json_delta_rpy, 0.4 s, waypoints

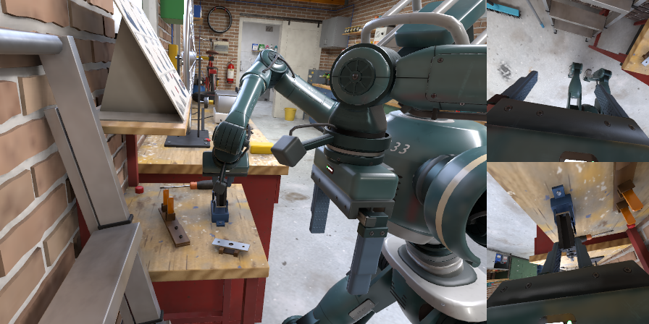R 425 -201 123, 0 -65 -76, 100 1 0, 27. L 320 266 227, 0 0 -100, 0 -100 0, 110. Base. Camera 491 575 444, -15 -94 -32, -99 13 6

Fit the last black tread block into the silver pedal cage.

{"right": {"position": {"x": -0.1, "y": 0.1, "z": -0.3}, "grip": 0.35}, "left": {"position": {"x": 0.1, "y": -0.1, "z": -0.1}}, "base": {"forward": -0.1, "left": -0.1, "turn_left": 0.0}}
